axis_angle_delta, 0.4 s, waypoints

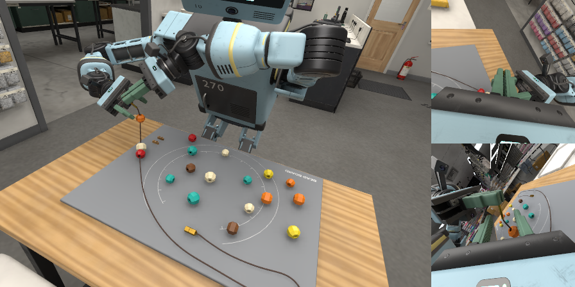R 492 -119 162, 29 96 1, 74 -22 -64, 46. L 517 -123 198, 56 -57 -60, -55 -80 25, 4. Base. Camera 961 307 475, -78 -29 -56, -42 90 11

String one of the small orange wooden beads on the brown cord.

right position: 0.0 0.0 0.0; rotation: 0.62 -0.01 -0.79 0.1; gripper: 6.8
left position: 0.0 0.0 0.0; gripper: 0.0
base: 0.0 0.0 0.0
